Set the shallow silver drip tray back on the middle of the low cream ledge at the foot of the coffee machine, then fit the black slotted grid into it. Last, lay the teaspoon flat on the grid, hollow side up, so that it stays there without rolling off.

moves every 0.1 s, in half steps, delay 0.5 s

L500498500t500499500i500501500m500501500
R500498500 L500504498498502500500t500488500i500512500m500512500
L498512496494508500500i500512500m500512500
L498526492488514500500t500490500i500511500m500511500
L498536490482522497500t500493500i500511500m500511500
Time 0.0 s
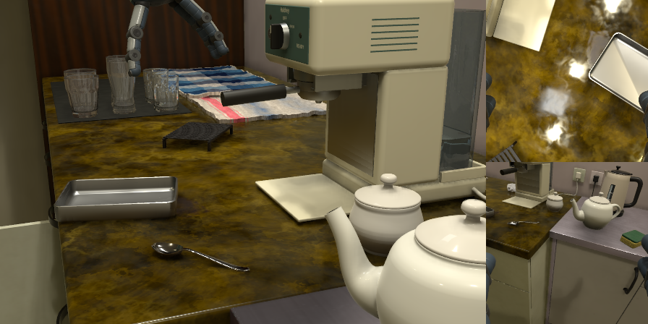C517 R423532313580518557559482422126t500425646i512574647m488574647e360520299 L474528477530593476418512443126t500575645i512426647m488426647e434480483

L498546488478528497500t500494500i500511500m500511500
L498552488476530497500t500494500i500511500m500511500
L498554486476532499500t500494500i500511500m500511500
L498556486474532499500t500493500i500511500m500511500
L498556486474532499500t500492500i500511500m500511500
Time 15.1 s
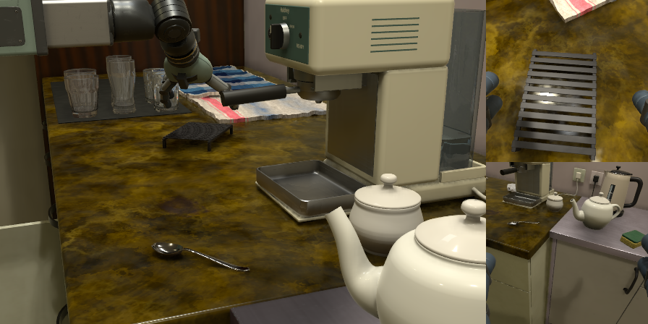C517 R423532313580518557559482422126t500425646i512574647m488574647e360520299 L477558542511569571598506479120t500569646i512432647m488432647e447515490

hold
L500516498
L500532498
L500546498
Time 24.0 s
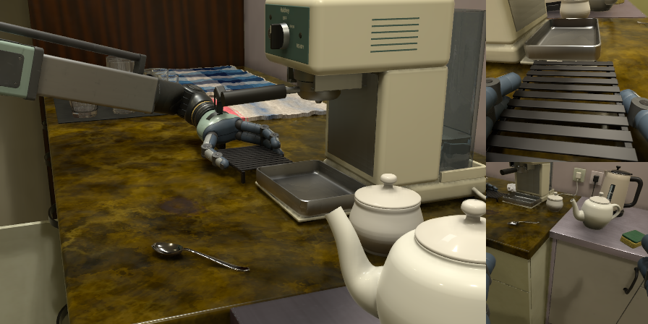C517 R423532313580518557559482422126t500425646i512574647m488574647e360520299 L502573497550523417413510451089t500554646i512453647m488442646e453552533

L527466457502498500500t500495500i500493500m500511501
L530480451t500496500i500493500m500510501
L525488457t500497500m500509501
L517492473500498500500i500497500
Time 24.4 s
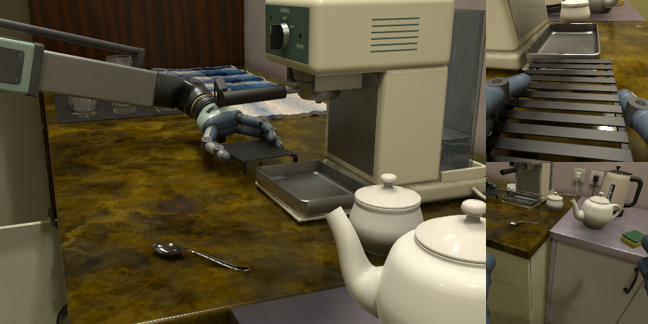C517 R423532313580518557559482422126t500425646i512574647m488574647e360520299 L502569497550524417413510451084t500552646i512461647m488442646e453548533

L508496486t500493500i500500499m500511501
Lt500489500i500503500m500514501
Lt500486500i500506500m500517501
Lt500486500
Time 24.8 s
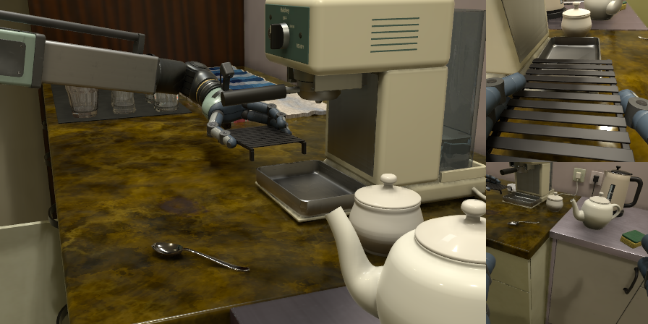C517 R423532313580518557559482422126t500425646i512574647m488574647e360520299 L506563491550526417414510451088t500554646i512454647m488443646e455541528

Li500504500
L504498490t500489500i500501500m500515501
L513500470502502500500t500491501i500498500m500514501
L526502443504502502500t500493501i500497500m500512501
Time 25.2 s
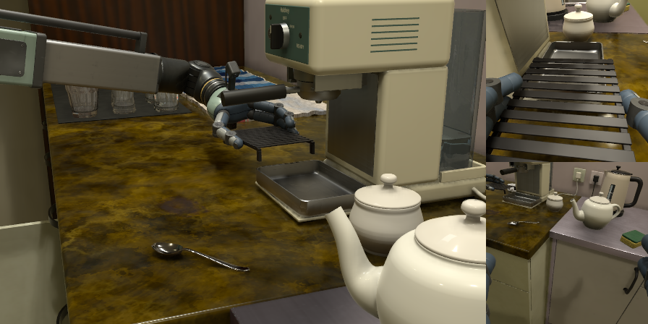C517 R423532313580518557559482422126t500425646i512574647m488574647e360520299 L508562488551526418414510450090t500555645i512453647m488443646e457541524

L539504415506504502500t500495501i500496500m500511501
L545504397506504502500t500496500i500496500m500510501
L547504396506504502500m500509501
L543502407t500493500i500499500m500512501
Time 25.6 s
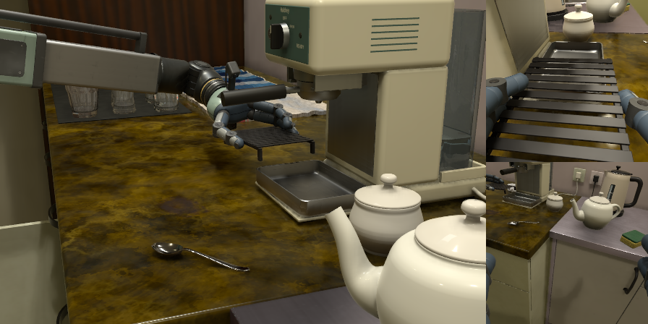C517 R423532313580518557559482422126t500425646i512574647m488574647e360520299 L508562488551526418414510450086t500553645i512458647m488443646e457541524

L538500425t500490500i500502500m500513501
L532500443t500488501i500503500m500515501
L528502455t500487501i500504500m500516501
L521506467500500500500t500488500
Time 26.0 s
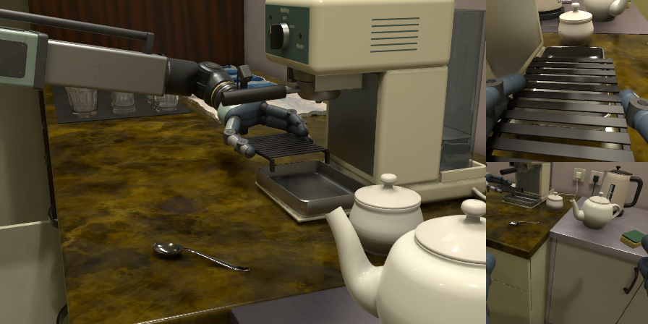C517 R423532313580518557559482422126t500425646i512574647m488574647e360520299 L514563476549528418413510452089t500555646i512454647m488443646e462540514

L513510480t500489500m500514501
L506514492t500490500i500499500m500513501
L502516498t500491500m500512501
L502514500t500496500i500499500m500506500
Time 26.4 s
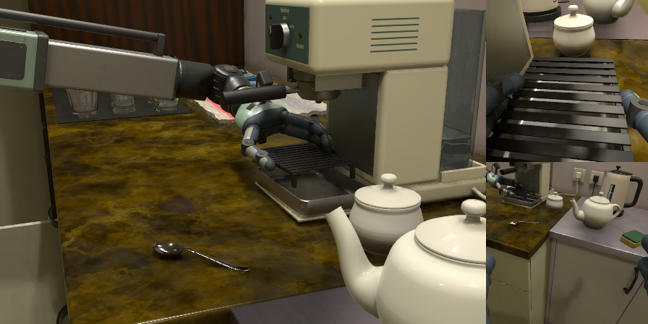C517 R423532313580518557559482422126t500425646i512574647m488574647e360520299 L521564462548530418412511453088t500554645i512455647m488443646e469540503

Lt500499500i500501500m500499500
Lt500502500i500498500m500497500
L502502502t500503500i500496500m500495500
Lt500509500i500484500m500490500
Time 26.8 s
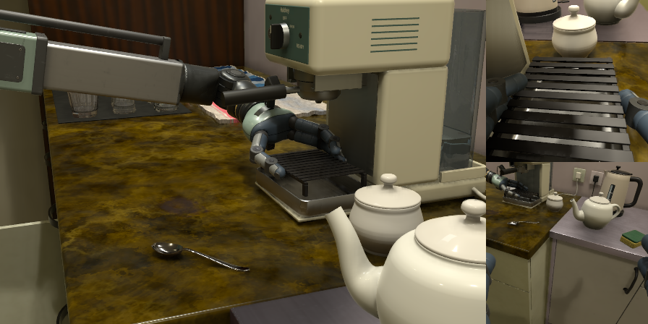C517 R422532313580518557559482422126t500425646i512574647m488574647e360520299 L523565458548530418412511453086t500554646i512457647m488443646e471541499

Lt500509500i500484499m500488499
Lt500505500i500488499m500488498
Lt500499500m500488497
Lm500488497
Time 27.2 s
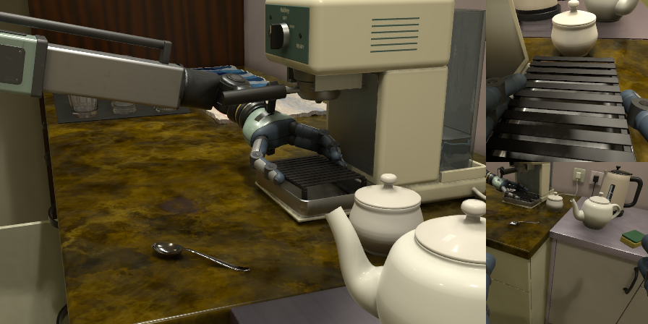C517 R422532313580518557559482422126t500425646i512574647m488574647e360520299 L523567457548530418412511453090t500556645i512456647m488443647e471543499

Lt500498500m500487497
Lm500486496
Lm500485496
Lm500484495
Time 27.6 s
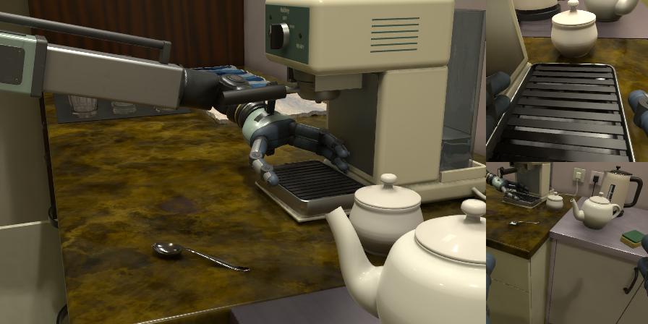C517 R422532313580518557559482422126t500425646i512574647m488574647e360520299 L523567457548530418412511453108t500565645i512441647m488439648e471543499

Lm500483495
Lm500482494
hold
L504498504t500494500i500506500m500493496
L494488508t500488500i500512500m500505498
L480476513t500489500i500512500m500508498
L451472522t500492500i500512500m500510499
L425476528t500496500i500512500m500512500
L399482519t500496500i500512500m500513500
L382486504t500495500i500512500m500513500
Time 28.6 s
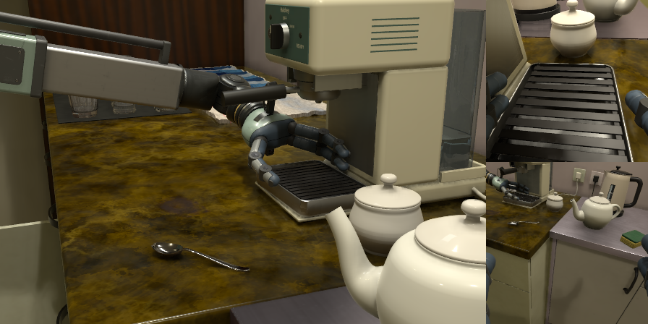C517 R422532313580518557559482422126t500425646i512574647m488574647e360520299 L523567457548530417412511453105t500561645i512440646m488438648e471543499

L375486482506500502500t500493500i500512500m500513500
L381486462512498502500t500492500i500512500m500512500
L410488441522494505500t500492500i500512500m500512500
L444490426530492507500t500488500i500512500m500512500
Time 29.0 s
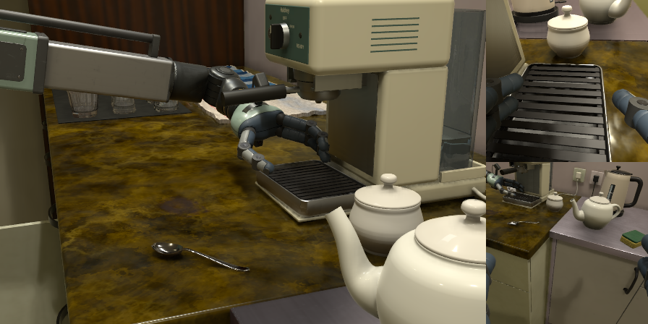C517 R423532313580518557560482422126t500425646i512574647m488574647e360520299 L517563460548530418412511453080t500550645i512456646m488449646e465540501

L471492417538490509500t500488500i500512500m500512500
L485494413540488509500t500488500i500505500m500511500
L493494414542488507500t500488500i500505500m500510500
L503494416542488507500t500488500m500505500
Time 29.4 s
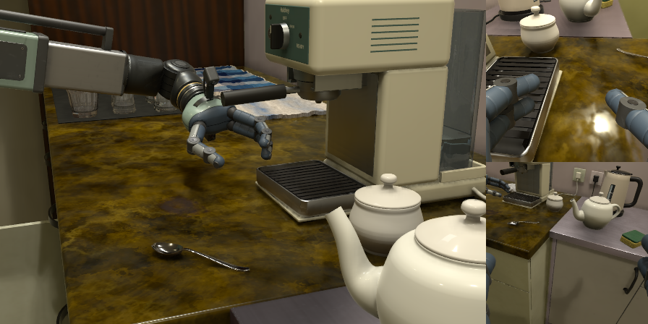C517 R423532313580518557559482422126t500425646i512574647m488574647e360520299 L496561459548533419413511452058t500543645i512470647m488465646e445536498

L511492414542488507500t500492500i500501500m500501500
L515492412540488507500t500497499i500505499m500504499
L509492408540488507500t500497500i500501500m500502500
L499492406540488507500t500495499i500503499m500503499
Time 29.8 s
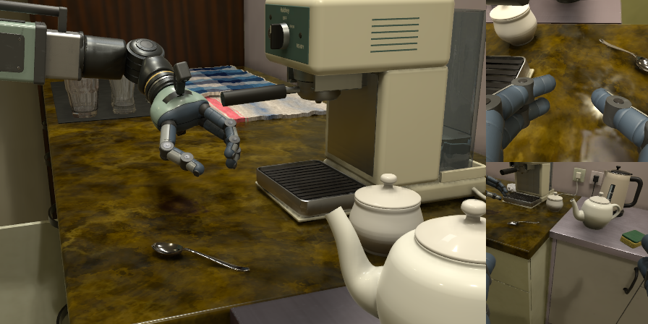C517 R423532313580518557559482422126t500425646i512574647m488574647e360520299 L489561446551550430415517450032t500529645i512483647m488478646e434527481

L485492405540486507500t500498500i500499500m500500501
L471496411540486507500t500497499i500503499m500503499
L463508421538488505500t500501501i500499501m500500501
L464524435534490505500
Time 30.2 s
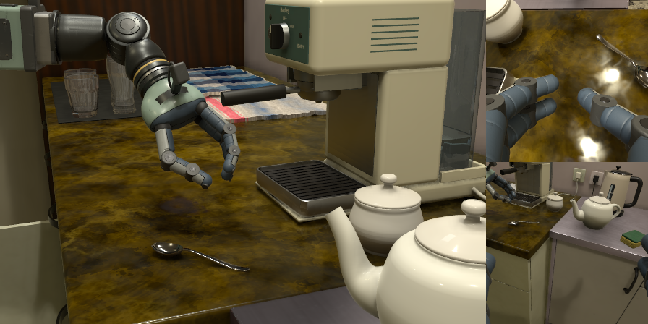C517 R423532313580518557559482422126t500425646i512574647m488574647e360520299 L490560432552568448417525450017t500518645i512485647m488484646e433518461

L477538457522492505500t500501501
L493544478512496502500i500499500
L500534492
hold
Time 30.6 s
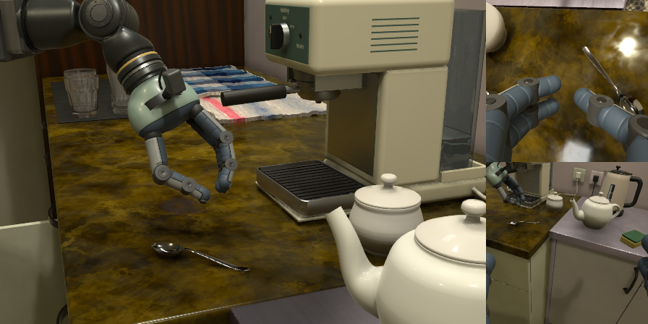C517 R423532313580518557559482422126t500425646i512574647m488574647e360520299 L488560416552580469420533451011t500515645i512487646m488486646e432512440

hold
hold
hold
L498510500500498500500
